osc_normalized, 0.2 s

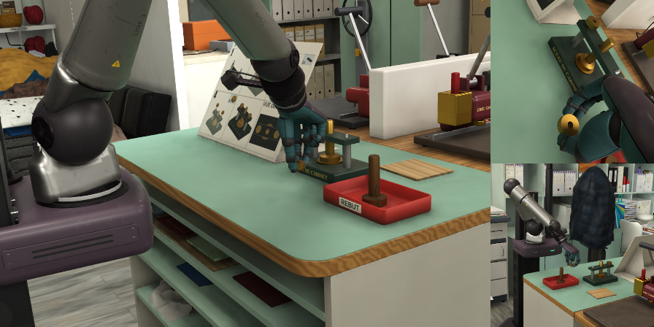R 467 66 74, 0 -2 -100, 76 65 -1, 22, tips 15 28 124, 24 65 125, 6 65 125, -10 43 56, -22 42 51. Camera -53 -908 382, 38 89 -27, 91 -41 -7

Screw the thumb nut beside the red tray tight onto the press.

[0.217, 0.078, 0.118, -0.004, 0.001, 0.437, 0.84, 0.000, 0.000, 0.000, 0.000, 0.000, 0.000, 0.000, 0.000, 0.000, 0.000, 0.000, 0.000, 0.000, 0.000, 0.000]
